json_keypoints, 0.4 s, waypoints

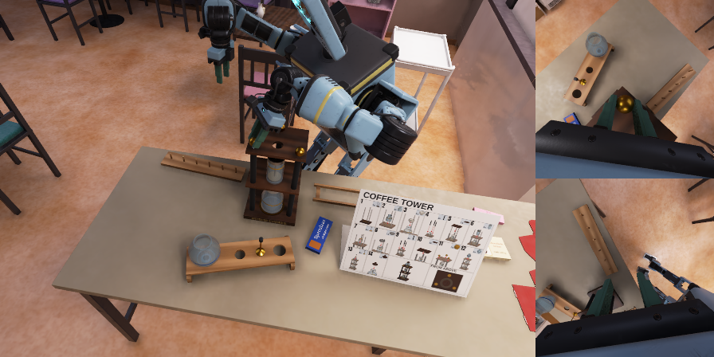R 446 -199 388, -1 -1 -100, -82 -58 1, 42. L 513 154 373, 42 -7 -90, -18 -98 0, 28. Base. Camera 881 766 993, -38 -55 -74, -85 52 5
{"right": {"points": [447.3, -198.4, 508.4, 471.4, -181.4, 388.1, 420.8, -217.2, 388.8]}, "left": {"points": [463.2, 162.7, 481.5, 509.2, 130.2, 372.9, 517.7, 177.4, 372.9]}, "base": [0.0, 0.0, 0.000]}

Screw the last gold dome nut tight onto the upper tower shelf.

{"right": {"points": [447.3, -198.2, 508.6, 471.2, -181.4, 388.1, 420.5, -217.1, 389.0]}, "left": {"points": [460.5, 163.7, 480.8, 507.4, 134.6, 372.2, 514.8, 176.1, 372.4]}, "base": [0.1, -0.1, 0.000]}
